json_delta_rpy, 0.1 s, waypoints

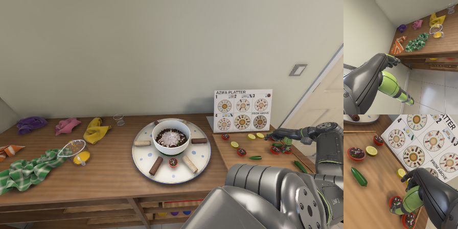R 30 -775 82, 1 -1 -100, 96 -27 1, 50, tips 15 2 125, 15 91 125, 7 43 74, -10 40 66, -21 39 60. L 289 438 469, 0 0 -100, -100 0 0, 96, tips 15 12 123, 21 -106 124, 4 -106 125, -13 -107 122, -28 -104 102. Base. Head -40 37. Camera 84 -57 614, 61 -51 -60, -64 -77 0

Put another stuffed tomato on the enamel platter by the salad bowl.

{"right": {"position": {"x": -24.4, "y": -22.8, "z": -13.6}, "rotation": {"roll": 0.6, "pitch": 0.4, "yaw": -6.3}, "grip": 0.53, "thumb": {"thumb_x": 0.0, "thumb_y": 0.3, "thumb_z": 0.0}, "middle": {"middle_x": 0.0, "middle_y": 0.0, "middle_z": -0.4}, "ring": {"ring_x": -0.1, "ring_y": -0.1, "ring_z": 0.0}, "little": {"little_x": 0.2, "little_y": 0.0, "little_z": 0.0}}, "left": {"position": {"x": 0.3, "y": 0.5, "z": -0.2}, "rotation": {"roll": 0.0, "pitch": 0.1, "yaw": 0.0}}, "base": {"forward": 0.0, "left": -0.4, "turn_left": 0.0}, "head": {"pan": 0.6, "tilt": 0.0}}
